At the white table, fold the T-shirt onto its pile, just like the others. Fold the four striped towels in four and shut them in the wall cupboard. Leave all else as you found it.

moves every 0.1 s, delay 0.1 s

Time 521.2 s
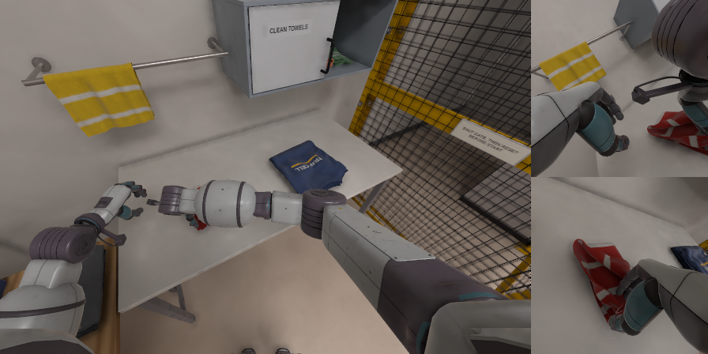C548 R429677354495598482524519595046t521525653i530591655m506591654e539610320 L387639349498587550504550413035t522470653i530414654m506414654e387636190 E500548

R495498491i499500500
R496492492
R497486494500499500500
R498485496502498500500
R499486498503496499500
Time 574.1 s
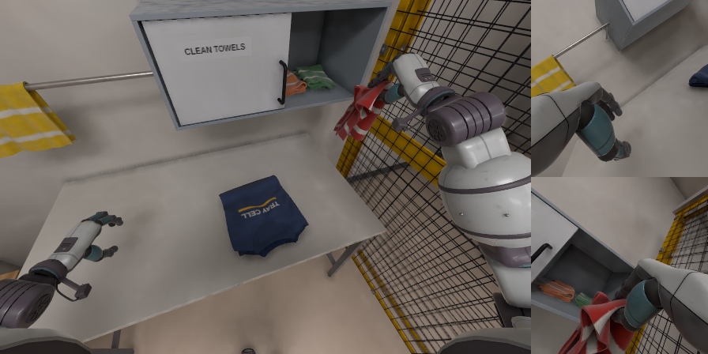C548 R582554393489557581493418557005t520537652i530562655m504562655e638616258 L377643319496588547509547412060t521482653i530401654m506402655e372603156 E500548

E499499
E489484
E469456
E449426
E437410
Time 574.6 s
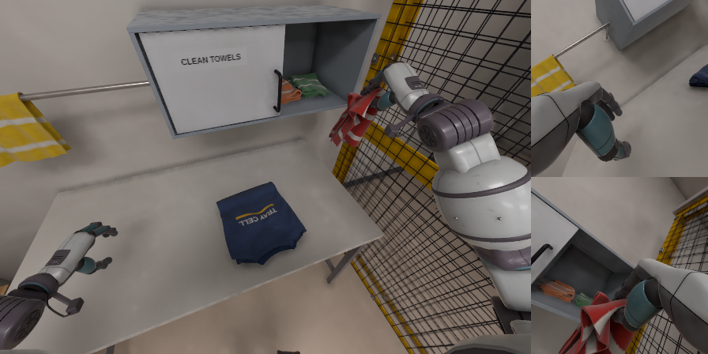C542 R570556397483557580489418556005t520537652i530562655m504562655e636618267 L371645309492588546515547413060t521482653i530401654m506402655e377605146 E496542

E442415
E460442
hold
hold
hold
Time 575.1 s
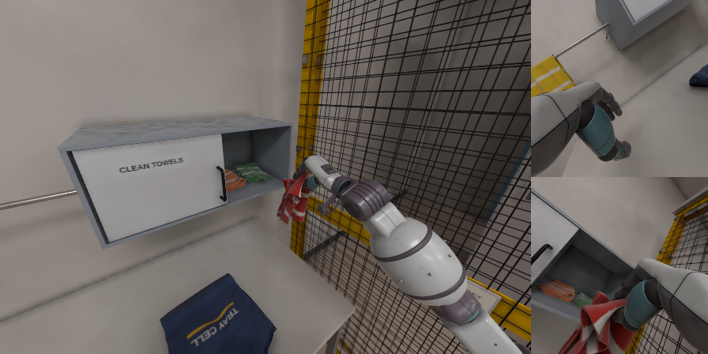C522 R529563406465557574476418552005t520537652i530562655m504562655e623626294 L357652273482588543535547419060t521482653i530401654m506402655e401612116 E482522

hold
hold
hold
hold
hold
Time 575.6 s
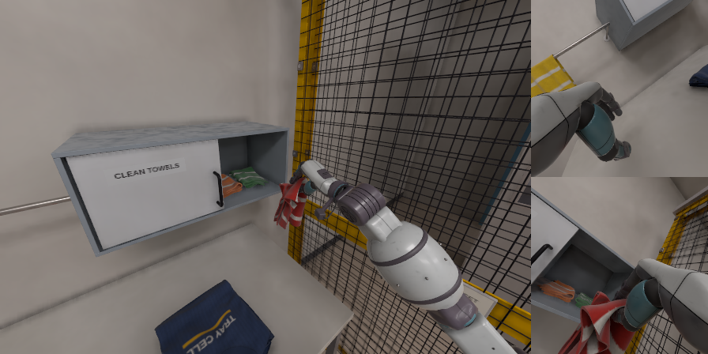C522 R528563406464557574476418551005t520537652i530562655m504562655e623626295 L356653272482588543535547419060t521482653i530401654m506402655e401612116 E482522

hold
hold
hold
hold
hold
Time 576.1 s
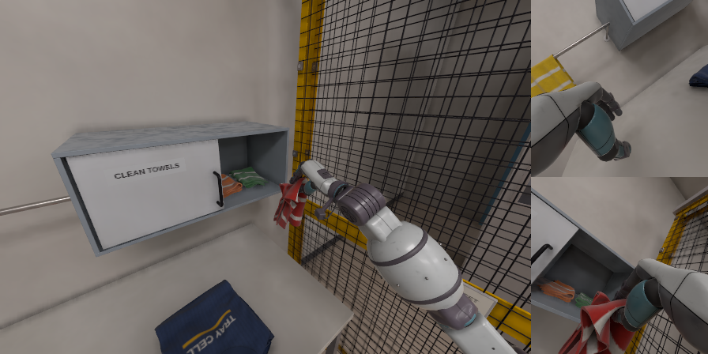C522 R528563406464557574476418551005t520537652i530562655m504562655e623626295 L356653272482588543535547419060t521482653i530401654m506402655e401612116 E482522

hold
hold
hold
hold
hold
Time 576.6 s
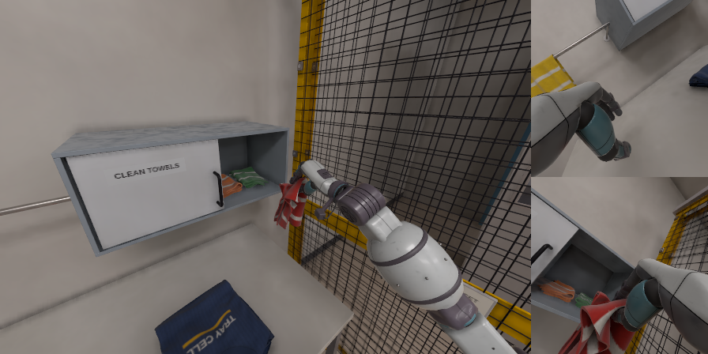C522 R528563406464557574476418551005t520537652i530562655m504562655e623626295 L356653272482588543535547419060t521482653i530401654m506402655e401612116 E482522

hold
hold
hold
hold
R499498502501500501500
R497496506503500501500
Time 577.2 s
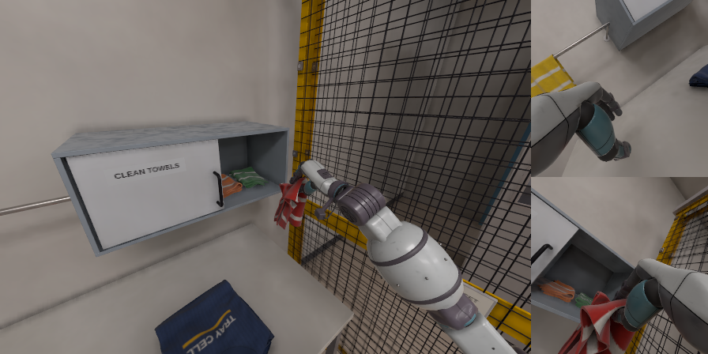C522 R528563406464557574476418551005t520537652i530562655m504562655e622626295 L356653272482588543535547419060t521482653i530401654m506402655e401612116 E482522

R494493511505500502500
R491491515507500503500
R489491519508500504500
R487491520509500504500
R487492520509500504500
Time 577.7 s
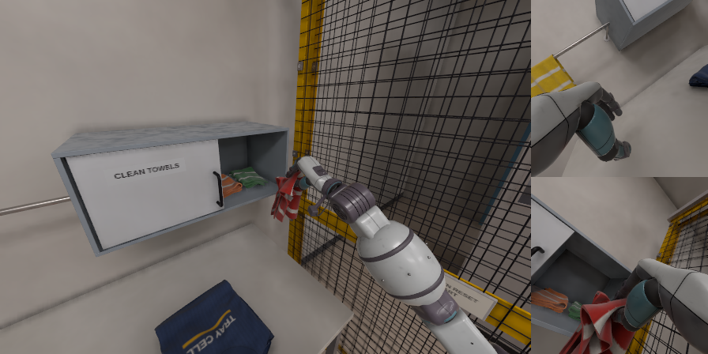C522 R524558414462547580480411542005t520537652i530562655m504562655e612631299 L356653272481588543535547419060t521482653i530401654m506402655e401612116 E482522

R486494520509500504500
R485496521508499504500
R484497522507499503500
R484497522506500503500
R483498523505500502500
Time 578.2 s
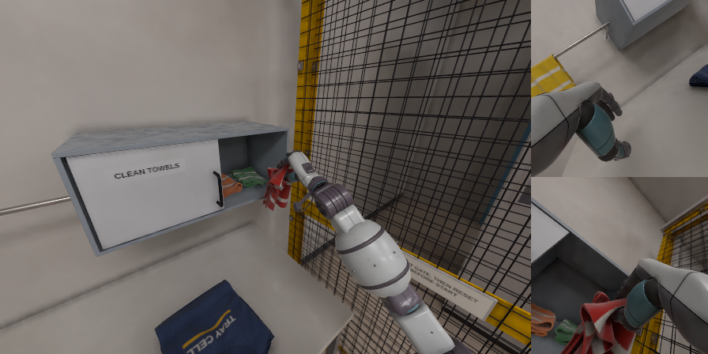C522 R515555427458532585486405528004t520538652i531562655m504562655e598635305 L356653272481588543535547419060t521482653i530401654m506402655e401612116 E482522

R482499524505499502500
R482498524505499502500
R482500524503499502500
R482499524502499502500
R482501524
